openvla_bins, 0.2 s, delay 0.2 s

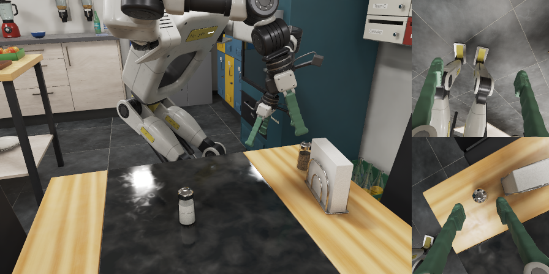R 255 -35 873, 38 86 34, -9 40 -91, 56. L 210 1 1314, -22 83 52, -52 35 -78, 124. Camera 1222, -3 -92 -40

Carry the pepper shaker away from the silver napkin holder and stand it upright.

134 142 133 128 128 128 115 128 128 128 128 128 128 255
